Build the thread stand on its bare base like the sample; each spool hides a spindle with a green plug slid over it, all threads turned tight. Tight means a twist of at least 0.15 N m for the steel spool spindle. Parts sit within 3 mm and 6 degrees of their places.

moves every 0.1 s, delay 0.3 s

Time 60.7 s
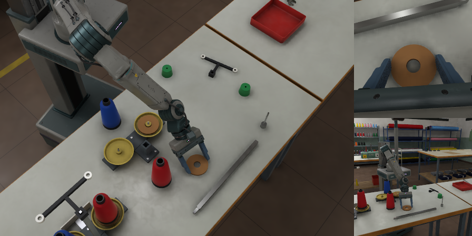C560 R523815385541574447421500439076e442708436

R475460528500493500500
R468462529500491500500
R464465528501491500500
R458470521501491500500
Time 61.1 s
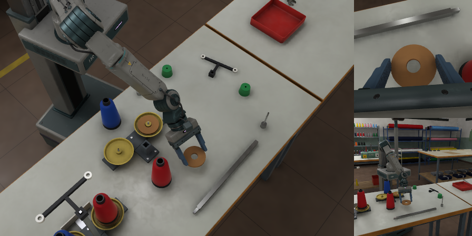C560 R519803389543574448423500436076e436696439

R452476514500490500500
R446483506500490500500
R443489500501490500500e437492505
R443494495501491500500e434502502
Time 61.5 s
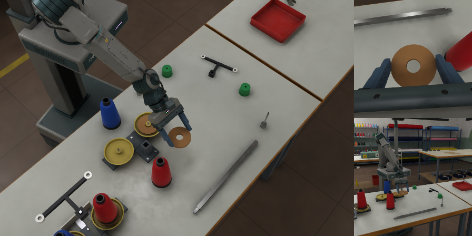C560 R505788400549574454431500428076e420680445

R444498491500491500500e434508501
R444503489500492500500e438512502
R446508489500491500500e445515503
R450518490500492499500e454520500
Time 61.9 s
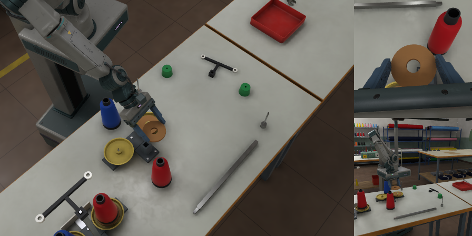C560 R483783401554575461441500419076e395676448

R457527491500492499500e463525496
R472533494500494500500e473529490
R485532497500496501500e482530487
R495524500e489524488
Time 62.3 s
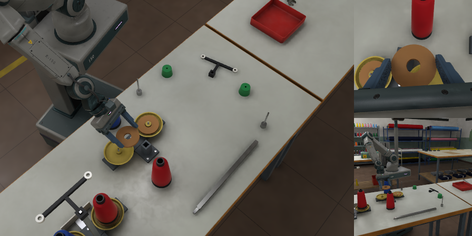C560 R463785398558575467450500413076e373681449

R498516500500499500500e494516492
R500507500e498508496
Re500503499
hold
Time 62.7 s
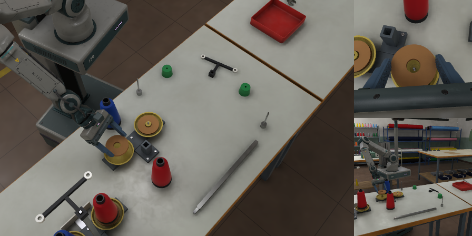C560 R453798396560575471457500410076e364692444

hold
hold
R500501500
R500504500
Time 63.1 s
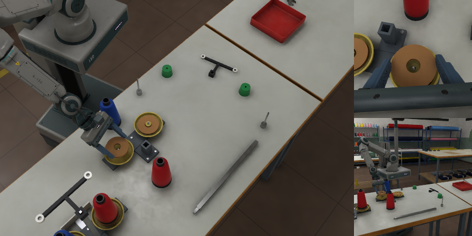C560 R453800396561574472457500410076e363695443

R500506500
R501506500
R501506500
R501506500
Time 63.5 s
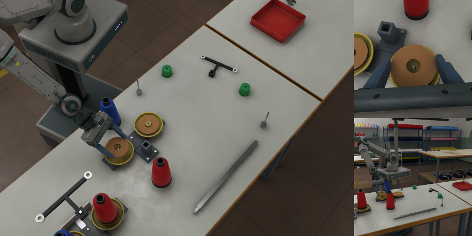C560 R453801396561574472457500410076e363695443

R500506500
R500506500
R500506500
R500506500
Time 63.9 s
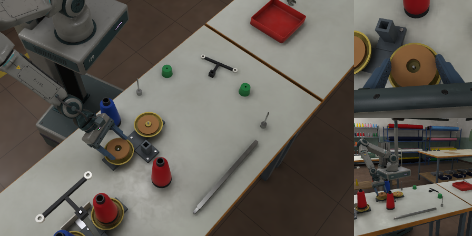C560 R453804396561574472457500410076e363698442

R500506500
R500505500
hold
hold
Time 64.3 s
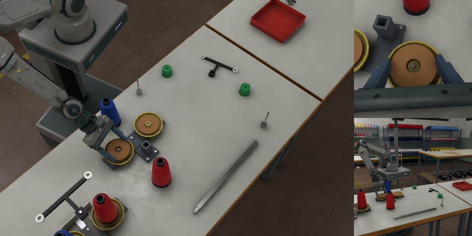C560 R453806396561574472457500410076e362701441

hold
R500500500500500500514
hold
hold
hold
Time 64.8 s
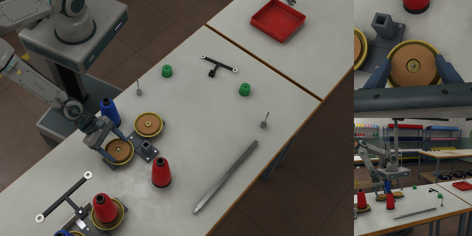C560 R453807396561574472457500410076e361702440

R498497501
R496492502
R492481504500501500500
R488467505500503500500
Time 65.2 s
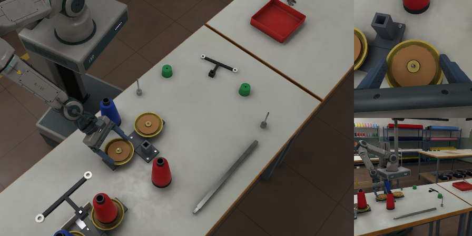C560 R453807396561574472457500410090e361702440

R488452504500508501500
R492440501500515501500
R499434499501521501497
R502432499501524501500
